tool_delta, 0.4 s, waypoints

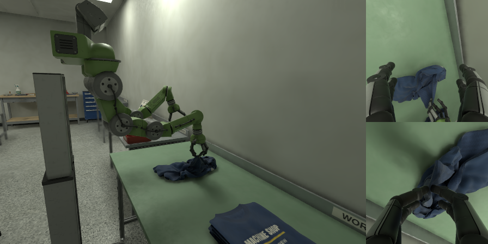R 116 467 1142, 12 99 12, -93 7 35, 0, tips 18 -2 143, 18 13 146, -18 32 146, -18 -24 146. L -22 325 1435, 37 93 3, 93 -37 7, 126, tips 18 74 147, 18 -74 147, -18 -74 147, -18 74 147. Base. Camera 1435, 1 22 98, 100 -3 0

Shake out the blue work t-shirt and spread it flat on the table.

R535448498506498477500t500505498i500485493m500500500r500500500 L501500500t500500500i500500500m500500500r500500500 B500500500
